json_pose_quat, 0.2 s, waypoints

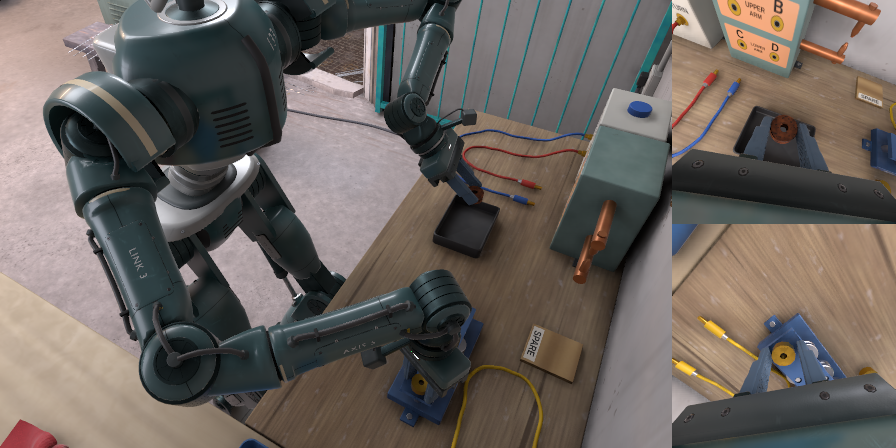R 514 -162 66, 0 0 -100, -91 42 0, 36. L 440 234 110, 69 14 -71, 19 -98 -1, 35. Base. Camera 596 -517 768, -37 59 -72, 86 52 -2
{"right": {"position": [0.514, -0.162, 0.066], "rotation": [0.001, -0.539, 0.842, -0.001], "gripper": 0.036}, "left": {"position": [0.440, 0.234, 0.110], "rotation": [0.042, -0.920, -0.085, -0.380], "gripper": 0.035}, "base": [0.000, 0.000, 0.000]}

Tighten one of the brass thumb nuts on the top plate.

{"right": {"position": [0.514, -0.162, 0.067], "rotation": [0.001, -0.741, 0.671, -0.001]}, "left": {"position": [0.439, 0.234, 0.110], "gripper": 0.000}}
